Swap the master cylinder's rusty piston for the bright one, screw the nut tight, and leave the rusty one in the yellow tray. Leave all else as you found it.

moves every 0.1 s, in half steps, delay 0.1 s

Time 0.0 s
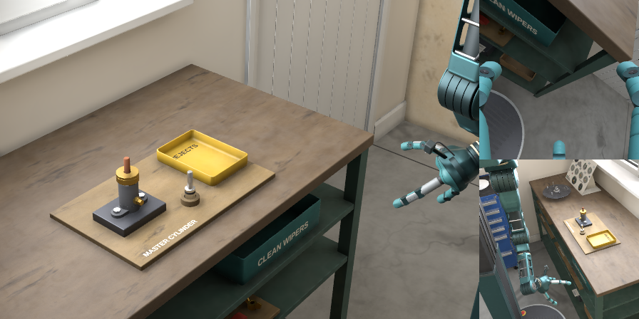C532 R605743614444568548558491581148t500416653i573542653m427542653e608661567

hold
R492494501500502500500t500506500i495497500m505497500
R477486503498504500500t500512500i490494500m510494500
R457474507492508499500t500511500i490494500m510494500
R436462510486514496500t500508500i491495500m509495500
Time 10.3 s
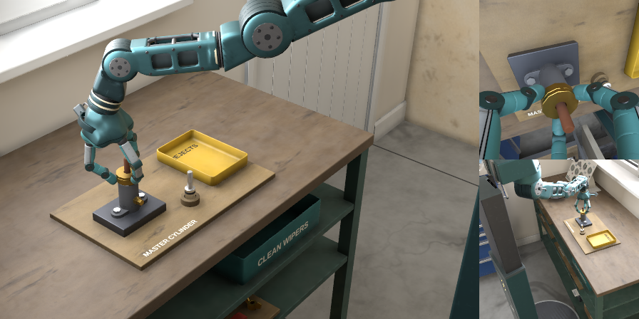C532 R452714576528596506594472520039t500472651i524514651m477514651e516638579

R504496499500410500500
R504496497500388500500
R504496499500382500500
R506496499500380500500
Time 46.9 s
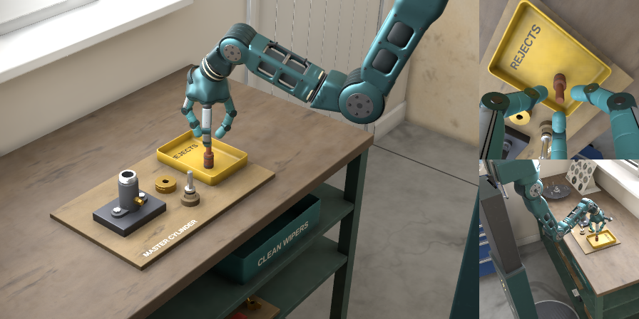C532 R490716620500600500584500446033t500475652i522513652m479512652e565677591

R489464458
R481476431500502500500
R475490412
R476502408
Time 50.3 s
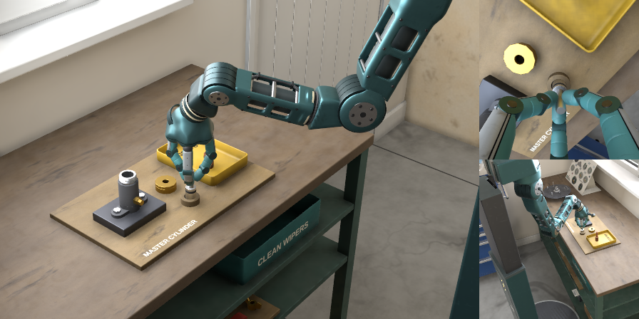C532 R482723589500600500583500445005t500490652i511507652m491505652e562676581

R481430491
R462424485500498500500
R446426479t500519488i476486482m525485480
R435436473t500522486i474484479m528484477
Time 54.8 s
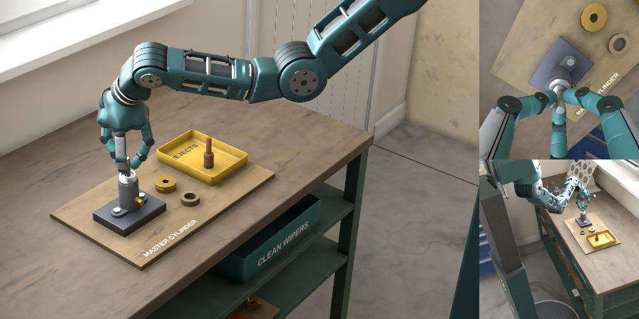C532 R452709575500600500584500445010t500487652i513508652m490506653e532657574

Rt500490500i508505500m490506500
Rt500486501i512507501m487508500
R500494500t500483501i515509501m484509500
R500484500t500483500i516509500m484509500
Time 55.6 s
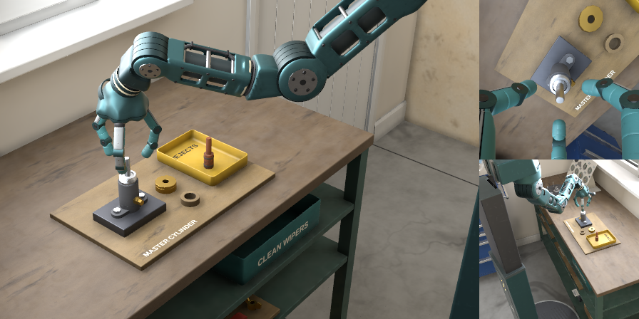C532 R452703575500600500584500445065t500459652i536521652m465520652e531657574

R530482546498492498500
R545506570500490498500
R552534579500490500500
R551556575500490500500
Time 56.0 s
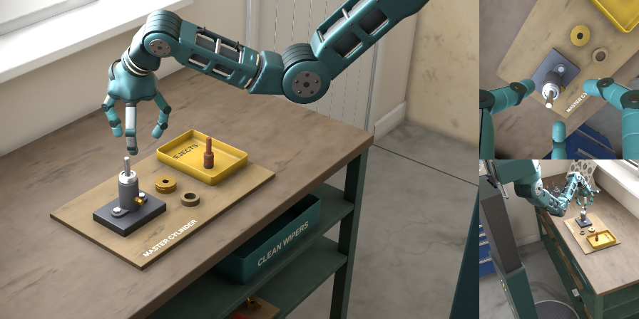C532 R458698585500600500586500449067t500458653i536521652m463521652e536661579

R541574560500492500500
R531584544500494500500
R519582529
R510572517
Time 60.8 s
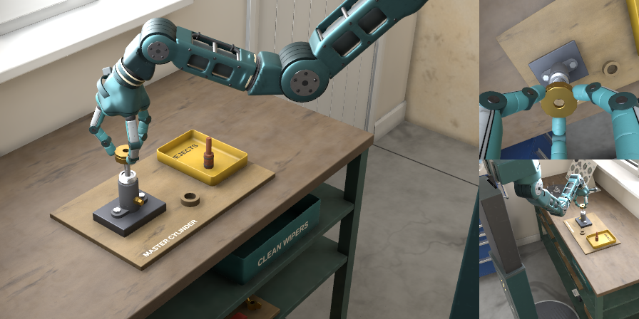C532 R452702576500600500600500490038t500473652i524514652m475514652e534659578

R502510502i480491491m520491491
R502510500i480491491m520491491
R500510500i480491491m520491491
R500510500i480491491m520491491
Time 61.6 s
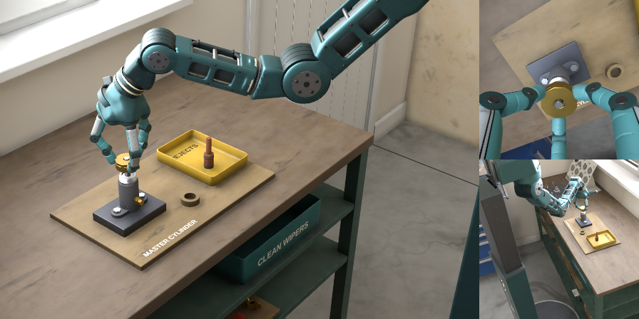C532 R452707576500600500600500490038t500473652i524514652m475514652e534660579

R500510500i480491491m520491491
R500510500i480491491m520491491
R500510500i480491491m520491491
R502508500i480491491m520491491
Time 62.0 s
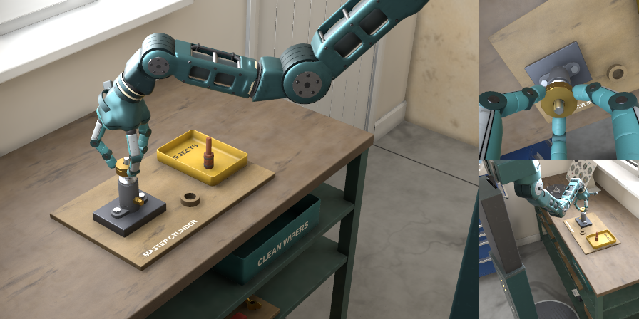C532 R452709576500600500600500490038t500473652i524514652m475514652e535660579

R502508500i480491491m520491491
R500510500i480491491m520491491
R500510500i480491491m520491491
R500508500i480491491m520491491
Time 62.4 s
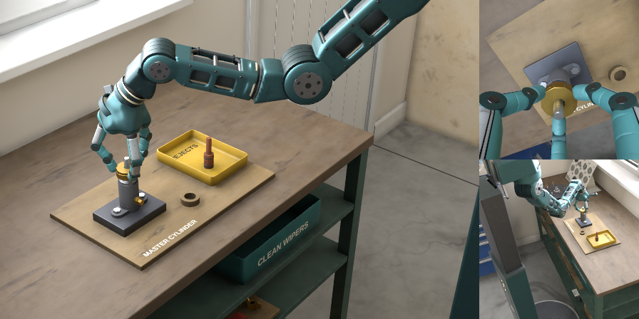C532 R452711576500600500600500490038t500473652i524514652m475514652e535661579

R500506500i480491491m520492491
Ri480491491m520491491
Rt500515494i480491491m521491491
Ri479491490m521491490
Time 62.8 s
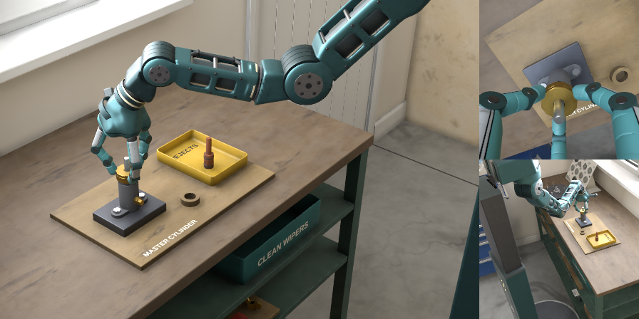C532 R452712576500600500600500490038t500473652i523513652m475514652e535661579

R500500500500502500500i479491490m521491490
R500502500500522500500i479491491m521491491
R500502500498550500500i479491491m521491491
R502502500498580500500i479491490m521491490
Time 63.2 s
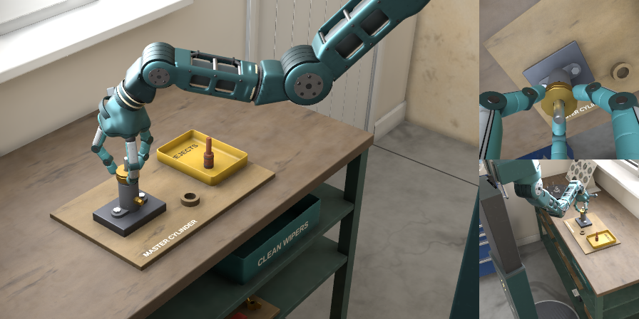C532 R452712576500600500596500473038t500473652i523513652m475514652e535660577

R502502500498602500500i479491491m521491491
R500502500500612498500i480492491m521491491
R500502500500612498500i479491490m522491490
R502502500500594500500i479491490m522491490
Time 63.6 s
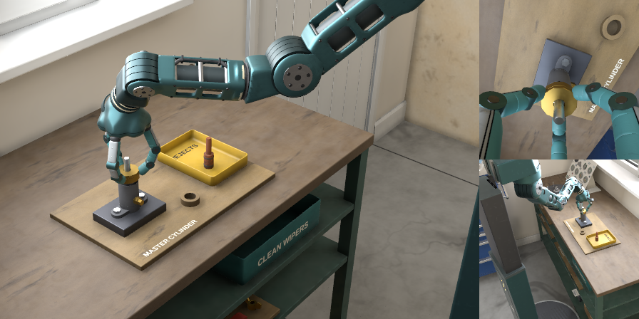C532 R452712576500600500557500418038t500473652i523513651m475514652e529654573

R500502500500570500500i479491491m522491490
R500502500500538500500i479492491m522491490
Ri479491490m522491490
R502502500500502500500i479492490m522491490
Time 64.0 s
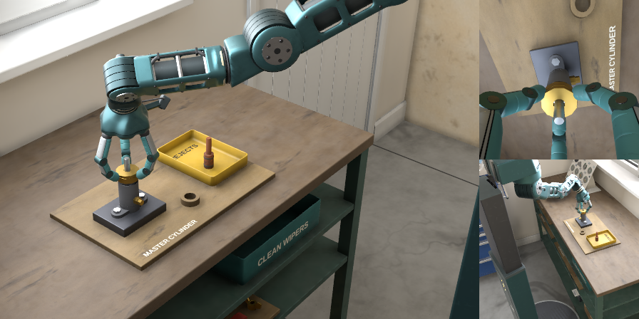C532 R452712576500600500517500401038t500473652i523513651m475514652e519640570

Ri479492490m522491490
Ri479492491m522491490
R500500500500500500500i479492491m522491490
Ri479492491m522491490
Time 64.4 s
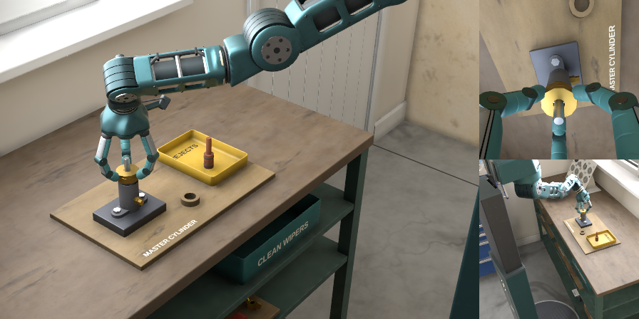C532 R452712576500600501517501401038t500473652i523513651m475514652e518640570

Ri479492491m522491490
Ri479492491m522491490
R500498500i479492491m522491490
Ri479492491m522491490
Ri479492491m522491490
Ri479492491m522491490
Ri480492491m521491491
R500500500t500507497i490496496m511496496
R500502500498498500500t500499500i500500501m500500501
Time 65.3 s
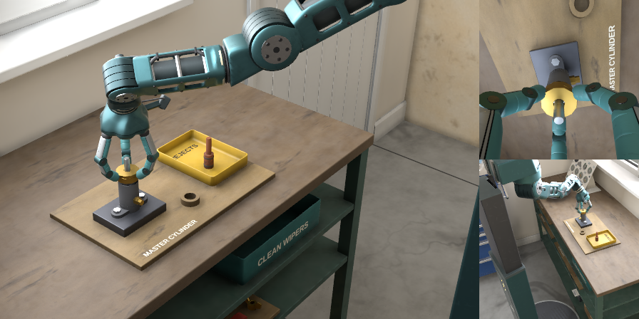C532 R452712576500600501517501401039t500473652i523514652m475514652e518639569

Ri501500500m499500500
R502502502500498500500t500499500i501501500m499501500
Rt500498500i501501499m499501499
R500502500500498500500t500497500i502501500m498501500
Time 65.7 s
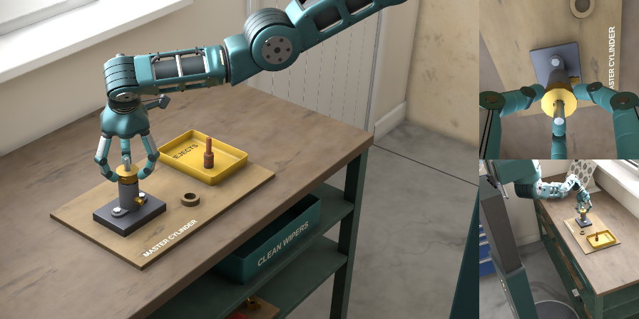C532 R452712576500600500518500402043t500471652i525515652m473516652e518640570

R498502500494476499500t500495500i505503500m496502500
R498502502486440496500m496502500
R499502504483416492500t500497500m498501500
R499500504483406490500
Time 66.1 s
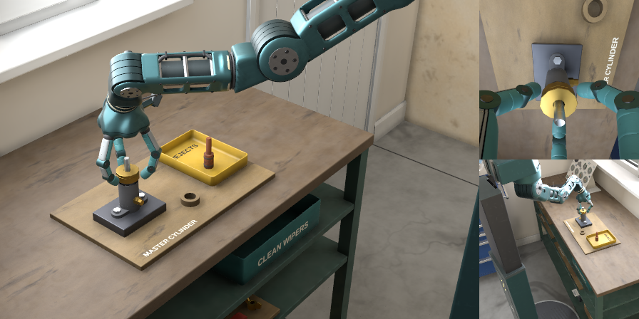C532 R452713576504600494546493411052t500466652i530517652m469518652e522646572

R498500502484404486500
R494500501488402482500
R494498501492412485500
R496500499494430487500
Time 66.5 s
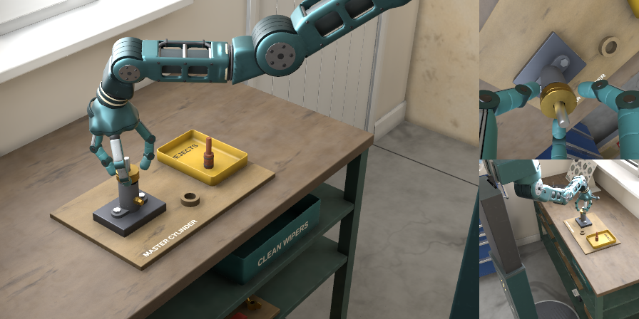C532 R452713576521597492591477464054t500465652i530517652m469518652e522646578

R500500500497454492500
R500498500499480496500
hold
R500498500500500500500
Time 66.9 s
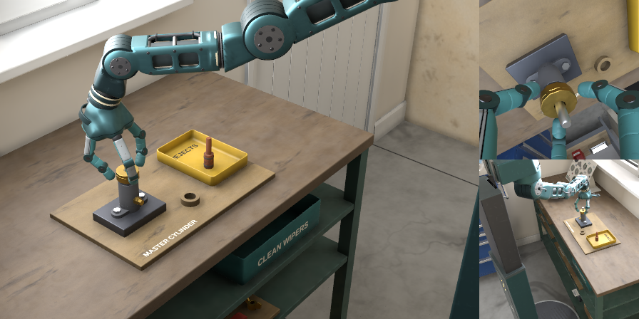C532 R452713576528596497595472491054t500465652i530517652m469518652e517639579

hold
hold
R502502500t500504500i497498500m504498500
hold
R500502500500502500500t500504500m504498500
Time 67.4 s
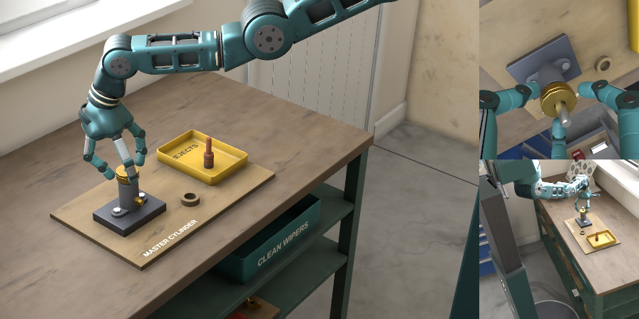C532 R452713576528596497595472491052t500466652i530517652m470517652e517639579

R500500500t500499500i497498500m504498500
R500500500500502500500
R500500500500502500500t500507498i492496498m508495497
R500500500500502500500t500519494i481489491m520488490
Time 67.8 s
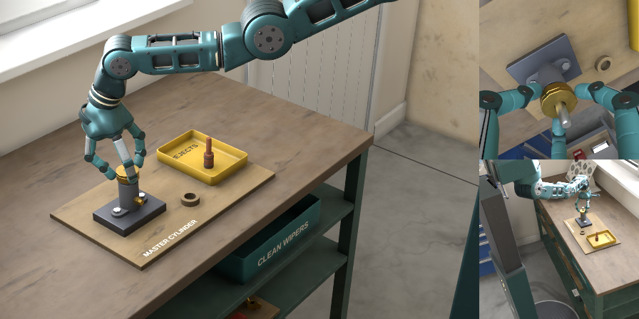C532 R452713576528596497595472490045t500467652i526515652m474515652e517639579

R500500500500510500500t500527488i471483482m530482481
R502500502500548500500t500524489i472484484m528484483
R504498502500588500500t500521491i475486486m526485485
R504498502500608500500t500520492i477487488m524486487
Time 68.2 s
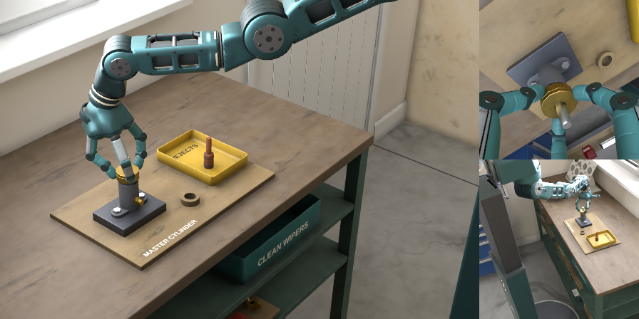C532 R452713576526596490590472466038t500471651i523513651m476514651e517639579

R504500502500616498500t500519492
R506498503500618498500i478488489m523487488
R506498501500618500500t500518493i479488489
R506500501500618500500
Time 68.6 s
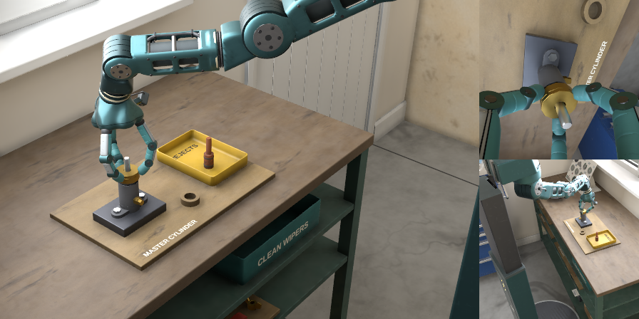C532 R452713576513596474543471414039t500471651i523513651m476514651e517638579

R504500499500618500500m523487488
R504498499498618500500
R504500497498618500500i480489490m522488489
R502500496498618498500
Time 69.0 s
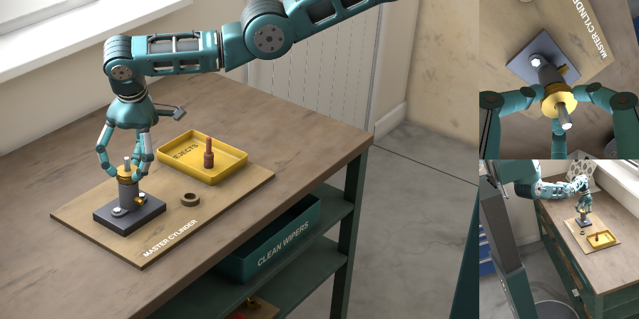C532 R452713576488596474461471413039t500471651i523513651m476514651e517639579

R502498496498618498500
R501500496498618500500
R501500496500620500500t500517493i480490490m522488489
R501498496500618500500i480490490m522488489
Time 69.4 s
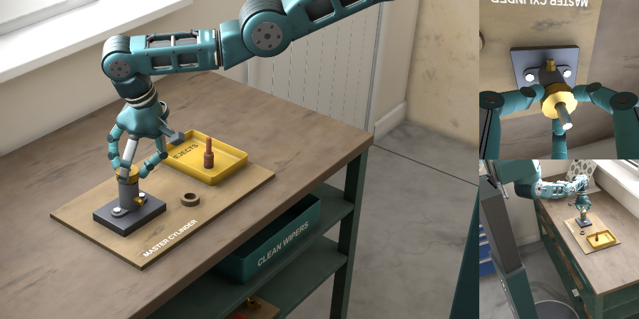C532 R452713576472596496405472486039t500471651i523513651m476514651e516637579

R499500496498618500500i480490490m522488489
R498500498498618502500i480490490m522488489
R498500498500618502500i480490490m522488489
R496500499500618500500i480490490m522489489
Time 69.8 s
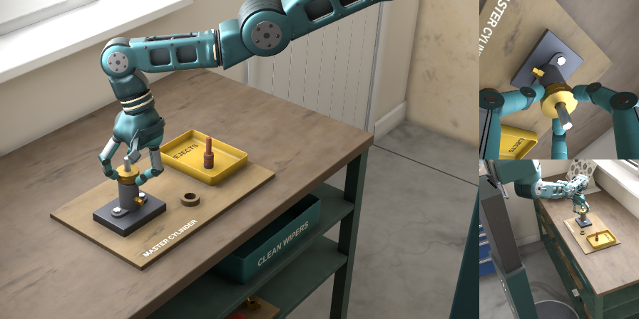C532 R452713576479596519429471564039t500471651i523514651m476514651e516638579

R496500499498618500500i480490490m522489489
R496500501498620502500i480490490m522489489
R496500501500620502500i480490490m522489489
R498500502500618500500i479490490m522489489
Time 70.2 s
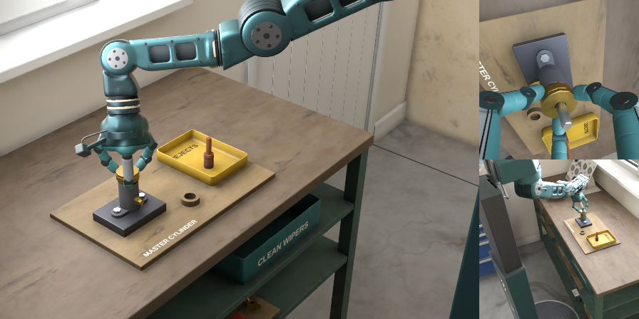C532 R452713575502596528505472596039t500471651i524514651m476514651e516638579

R498500504500618500500i479490490m522489489
R498500504502618500500i479490490m521489489
R499500504502616500500i479490490m522489489
R499500504502596502500i479491490m522489489
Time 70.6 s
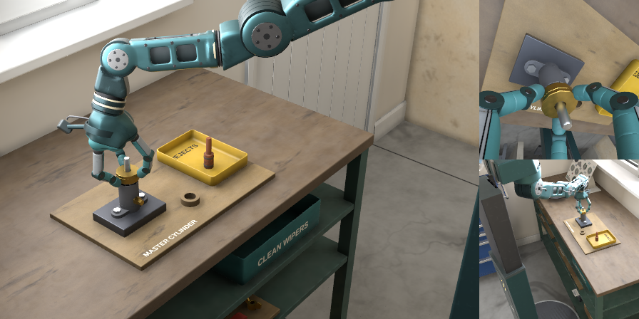C532 R452713576524596516577471557039t500471651i524514651m477514651e516638579

R499500504502572502500i479491490m522489489
R500500502502540500500i479491490m522489489
Ri479491490m522489489
Ri479491490m522489489
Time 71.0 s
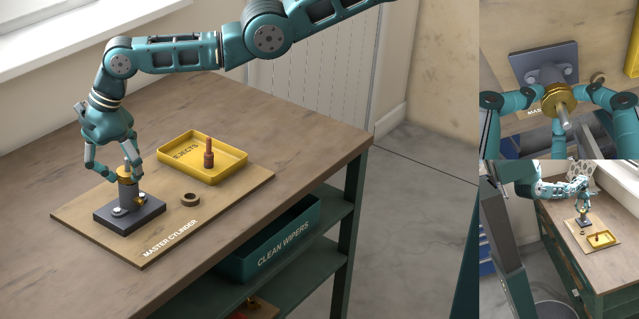C532 R452713576528596504594472519039t500471651i524514651m477514651e517638579

Ri479491490m522489489
Rt500513495i484493493m517492492
Rt500504499i494498498m506497498
R500498500502498500500t500499500i501500500m499500500
Rt500499500
R502500500500490500500t500499500i501501500m499501500
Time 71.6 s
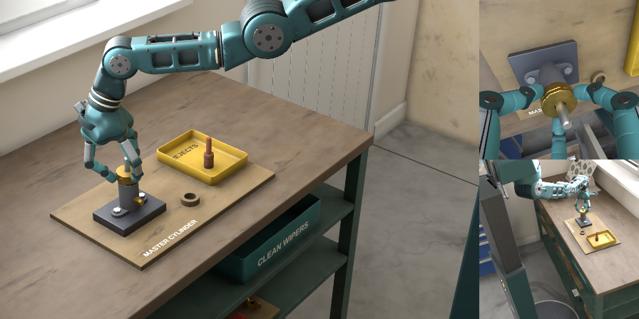C532 R452713576528596505594472518042t500469652i525514651m476514652e517638579

R502500498500450500500t500498500i501501500m498501500
R504500499502408500500t500497500i502501500m498501500
R504500499502388500500m498501500
R502500498500384500500t500500499m498501500
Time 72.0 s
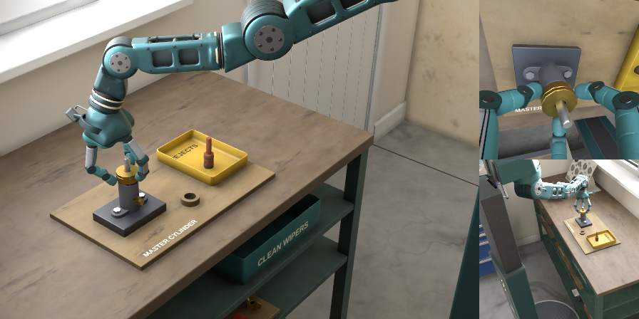C532 R452713576524596515582472550046t500467652i527515651m474515652e517639579

R502500498500382500500t500501500m498501500
R504500501500382500500t500500501i501501500m498501500
R504500501500382500500t500499501i502501501m498501501
R504500502500382500500t500498501i502501501m498501501
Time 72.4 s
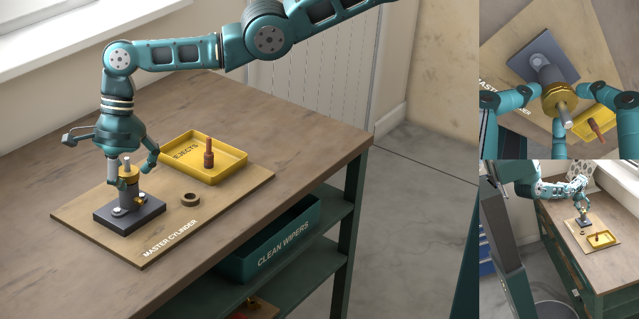C532 R452713576501596529503471596050t500466652i528516651m471517652e517639579

R504500502500382500500
R504498502500382500500i501501500
R504498502500382498500
R503500504502382498500
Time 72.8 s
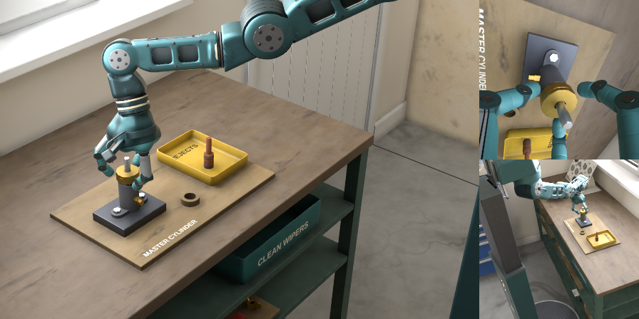C532 R452713576480596521435471571053t500465653i530517652m470517653e517638579

R501500504502384500500
R500500502500382500500
R500498502500382500500
R500498502500382500500
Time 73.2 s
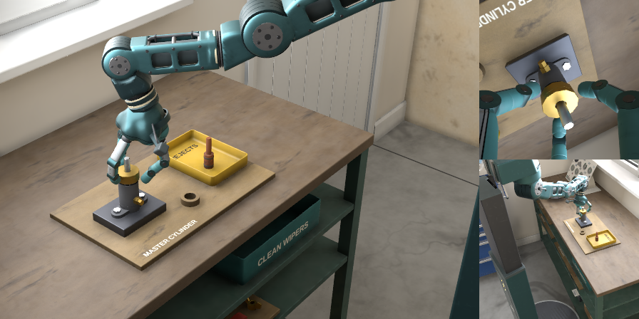C532 R452714576471596498404471494053t500465653i531518652m470517653e516637579

R498500502500382500500
R496500501502382500500
R496500501502382500500
R498500500500382500500
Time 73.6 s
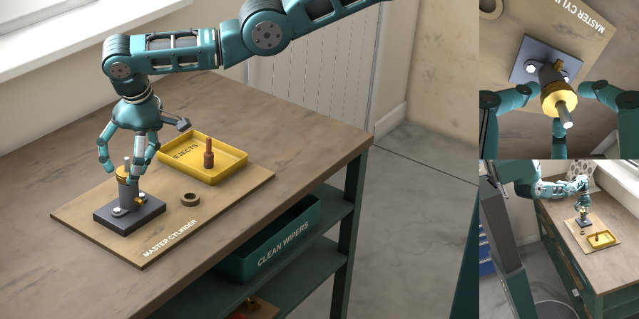C532 R452713576486596475453471417053t500465653i531518652m470517653e516637579

R496500499500382500500
R496502499502382500500
R496500498502382502500
R498500498500382502500
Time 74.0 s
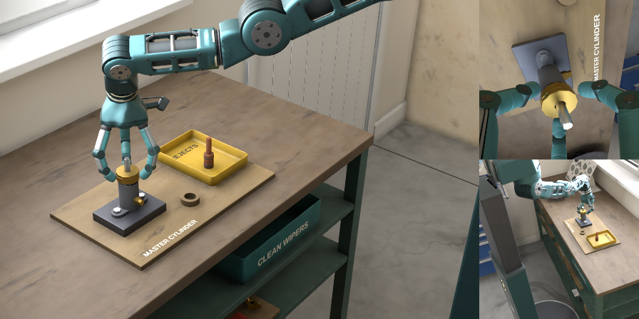C532 R452713576508596472525471408053t500465653i531518652m470517653e516637579

R498500498500384500500
R496500498500386500500
R496500498500404502500
R498500500500428502500
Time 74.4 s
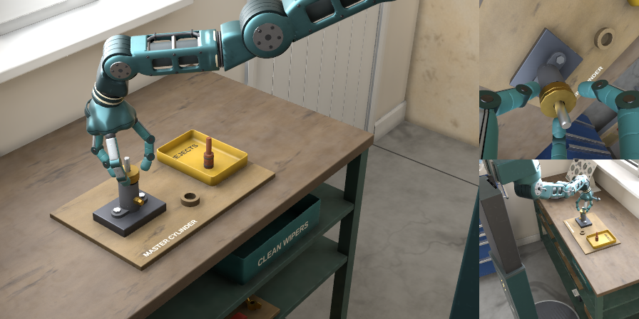C532 R452713576526596488587471460053t500465653i531518652m470517653e516638579

R500500500500460500500
hold
hold
hold
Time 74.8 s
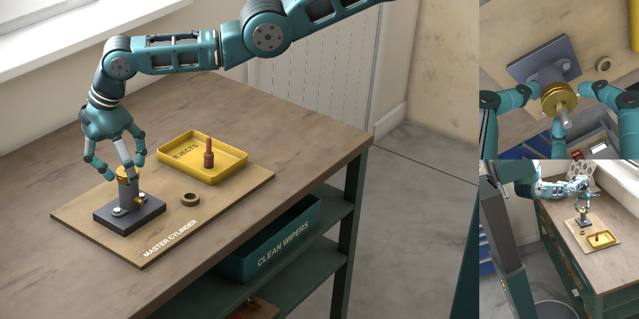C532 R452713576528596497595471492053t500465653i531518652m470517653e516638579

Rt500506500i496498501m505497500
R502500500500502500500
Rt500506500i496498500m505497500
R502500500500502500500t500503499i497498499m503498499
Rt500507497i492496497m507496497
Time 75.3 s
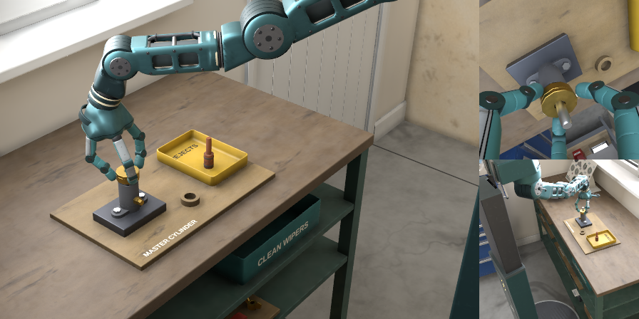C532 R452713576528596497595472491045t500469653i527516653m474515653e517638579

R502500500500502500500t500509496i489494495m510494495
Rt500510497i490494496m510494496
R500500502500510500500t500512496i487493495m513493495
R502500502500548500500t500515495i485491493m515491493
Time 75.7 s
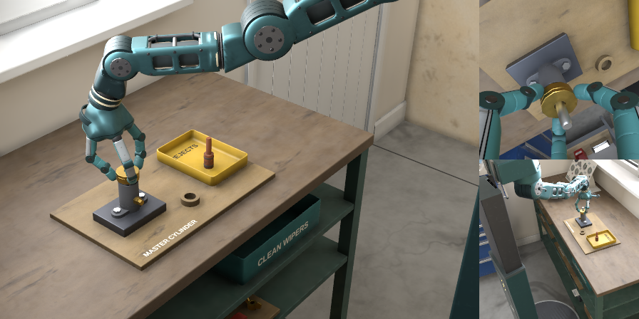C532 R452713576528596497595472489041t500470652i525514652m476514652e517639579

R503498504500588498500
R503500504500608498500t500514495
R505500505500616498500i486492494m514491494
R506498503500620500500
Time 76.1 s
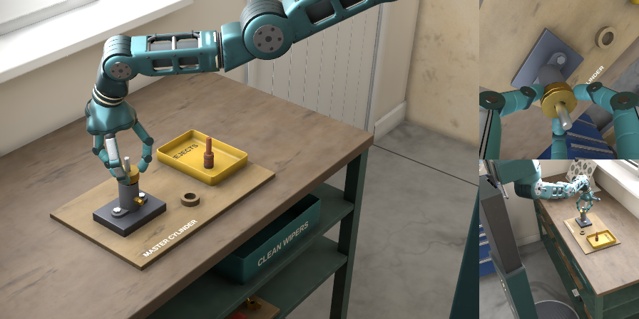C532 R452714576520596480569471433040t500471652i525514651m476514652e517639579

R506500503500618500500
R506500501500618498500
R506498499498618498500
R506498499498618500500
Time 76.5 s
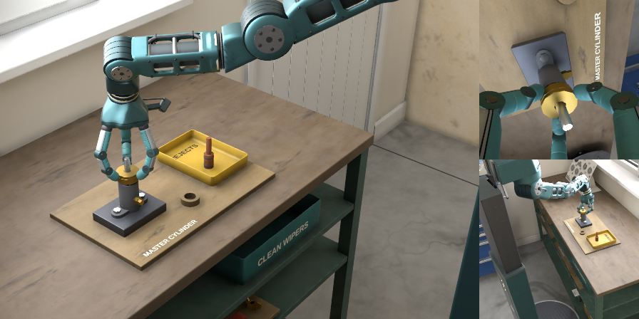C532 R452714576500596472502472404040t500471652i525514651m476514652e517638579

R506500499498618500500
R504498497498618498500
R504498497498618498500
R502500496498618500500
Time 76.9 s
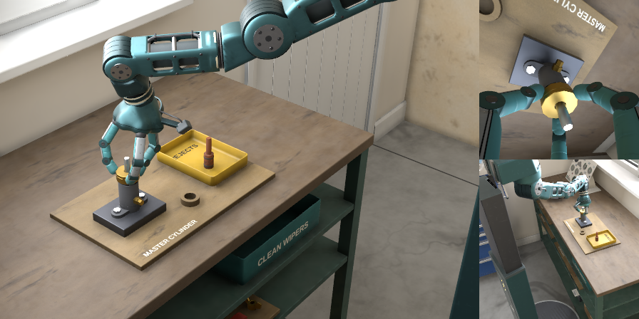C532 R452714576478596482427471438040t500471652i525514651m476514652e516638579

R502500496498618500500t500513495i487492494m514491493
R501498496498618500500i487492495m513491494
R499498496500618500500i487491494m513491493
R499500496500618502500i486491494m514490493
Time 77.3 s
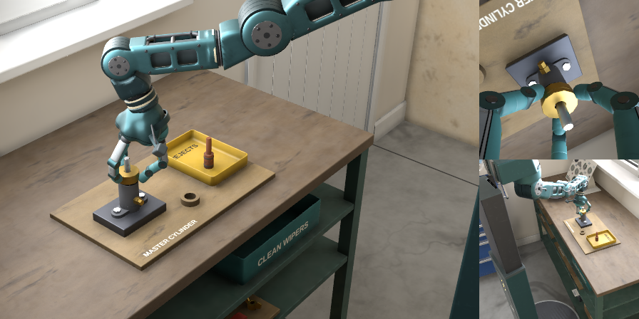C532 R452714576473596509408472528040t500471652i525514652m476514652e516636579

R496500498500618502500i486491493m514490493
R496498498498618502500i485490493m514490493
R496498499498618502500t500514495i485490493m514490493
R494500499500618502500i485490493m515490493
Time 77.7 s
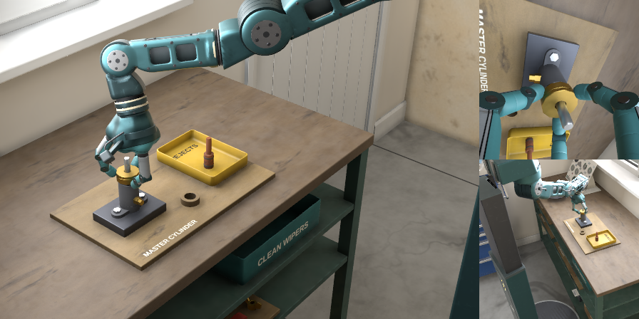C532 R452714576490596526463472589040t500471652i525514652m476514651e516637579

R494498501502620502500i485490493m514490493
R496498501502620502500i485490493m514490493
R496500503500620502500i485490493m514490493
R496500503500618502500i485490493m514490493
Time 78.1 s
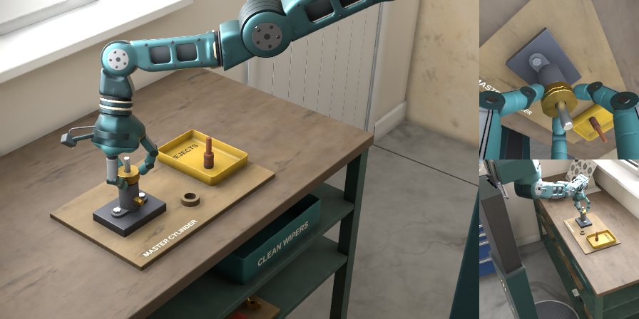C532 R452714575512596526536471589040t500471652i525514652m477513651e516638579

R497498506502614500500i485490493m514490493
R498498504502596500500t500514495i485490493m514490493
R498500504504572502500i486490494m513490494
R499498504504540502500i485490493m514490493
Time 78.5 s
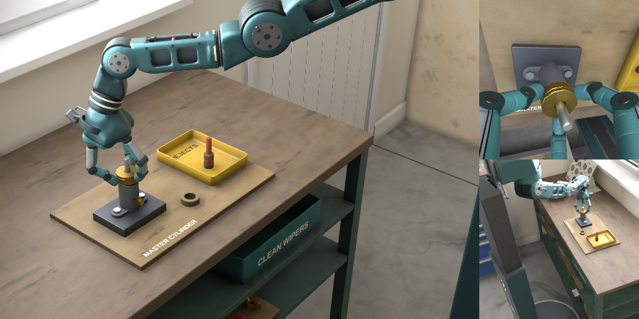C532 R452714576527596509589471535040t500471652i525514651m477513651e516638579

R500498502i485490493m514490493
Ri486490493m514490493
Ri486490493m514489493
Ri486489494m514489494
